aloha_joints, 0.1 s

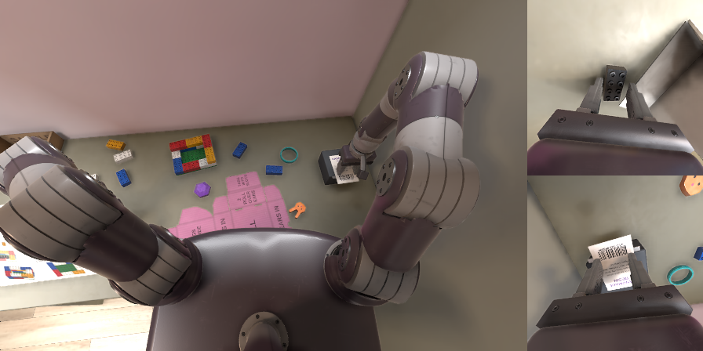R joints 16 31 38 93 0 18 -20, 405 -289 102, 0 0 -100, -6 100 0, 46. L joints 54 25 74 65 -47 16 21, 233 498 31, -10 20 -98, -48 85 22, 43. Torso joints 790. Base. Head 0 63. Camera 5 1 845, 45 0 -89, 0 -100 0
[0.939, 0.436, 1.285, 1.132, -0.822, 0.274, 0.364, 0.46, 0.284, 0.542, 0.665, 1.626, 0.001, 0.310, -0.344, 0.49, 0.790, 0.000, 0.000, 0.000, -0.001, 1.099]

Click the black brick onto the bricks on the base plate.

[0.938, 0.458, 1.313, 1.085, -0.847, 0.271, 0.390, 0.46, 0.285, 0.542, 0.665, 1.626, 0.001, 0.310, -0.344, 0.49, 0.790, 0.000, 0.000, 0.000, -0.002, 1.099]
